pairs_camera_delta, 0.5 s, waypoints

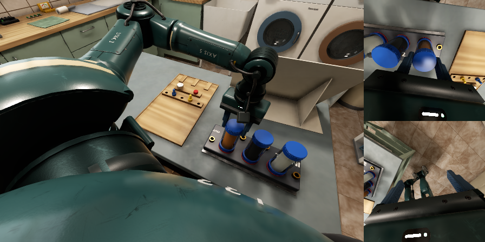R 444 254 80, 2 65 76, 31 72 -63, 110. L 164 20 479, 1 65 76, -81 -44 38, 53. Base. Head 50 49. Camera 522, 0 -65 -76

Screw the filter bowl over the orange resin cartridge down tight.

R: position x=+0 y=+0 z=+0 | L: position x=+0 y=+1 z=+1 rotation rx=+0.3 ry=+44.1 rz=+52.4 grip=-5 | head pan=-0.2 tilt=+0.0
